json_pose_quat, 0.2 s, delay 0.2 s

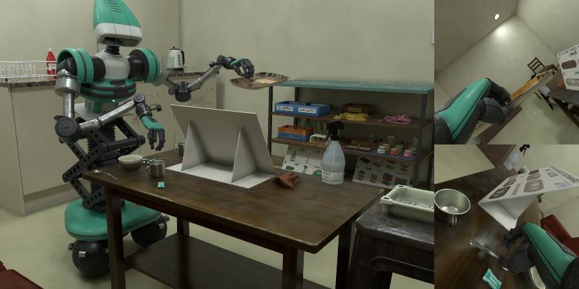R 466 -64 686, 1 -13 -99, 100 0 1, 22, tips 15 29 124, 24 65 125, 7 66 125, -10 40 66, -21 39 60. L 591 449 975, 67 -14 -73, -69 25 -68, 0, tips 17 -41 123, 22 -55 125, 4 -52 125, -11 -50 120, -27 -51 108. Base. Camera 1784 -1238 1092, -62 75 -22, 77 63 0
{"right": {"position": [0.466, -0.064, 0.686], "rotation": [0.051, 0.707, 0.704, -0.044], "gripper": 0.022, "thumb": [0.015, 0.029, 0.124], "index": [0.024, 0.065, 0.125], "middle": [0.007, 0.066, 0.125], "ring": [-0.010, 0.040, 0.066], "little": [-0.021, 0.039, 0.060]}, "left": {"position": [0.591, 0.449, 0.975], "rotation": [0.249, -0.549, 0.750, -0.274], "gripper": 0.000, "thumb": [0.017, -0.041, 0.123], "index": [0.022, -0.055, 0.125], "middle": [0.004, -0.052, 0.125], "ring": [-0.011, -0.050, 0.120], "little": [-0.027, -0.051, 0.108]}, "base": [0.000, 0.000, 0.000]}

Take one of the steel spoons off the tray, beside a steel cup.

{"right": {"position": [0.461, -0.044, 0.678], "rotation": [0.048, 0.703, 0.708, -0.048], "index": [0.024, 0.065, 0.126], "ring": [-0.010, 0.041, 0.066]}, "left": {"rotation": [0.251, -0.548, 0.749, -0.275], "thumb": [0.015, -0.063, 0.113], "index": [0.019, -0.032, 0.113], "middle": [0.004, -0.047, 0.123], "ring": [-0.011, -0.044, 0.116]}}
